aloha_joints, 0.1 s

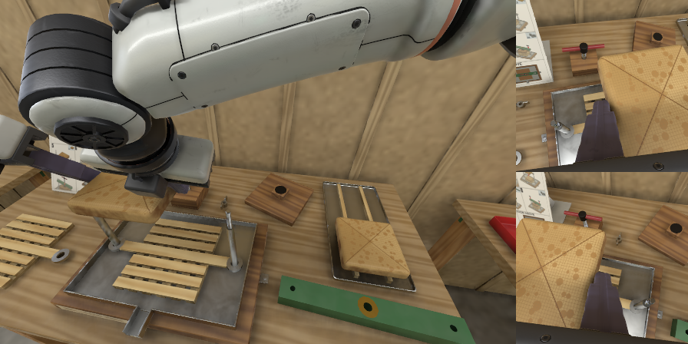R joints 126 -6 -99 95 90 -73 109, 439 139 1045, 56 13 -82, -3 -98 -18, 0. L joints 138 83 -118 120 -79 70 25, 463 310 1044, 49 -29 -82, -26 -95 18, 0. Torso joints 316. Base. Head 0 38. Camera 157 0 1297, 79 0 -62, 0 -100 0
[2.406, 1.441, -2.051, 2.086, -1.374, 1.221, 0.442, 0.00, 2.205, -0.104, -1.729, 1.666, 1.565, -1.278, 1.895, 0.00, 0.316, 0.000, 0.000, 0.000, 0.002, 0.663]

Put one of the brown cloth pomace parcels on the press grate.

[2.418, 1.428, -2.026, 2.075, -1.329, 1.233, 0.436, 0.00, 2.215, -0.095, -1.702, 1.656, 1.568, -1.273, 1.877, 0.00, 0.316, 0.000, 0.000, 0.001, 0.001, 0.663]
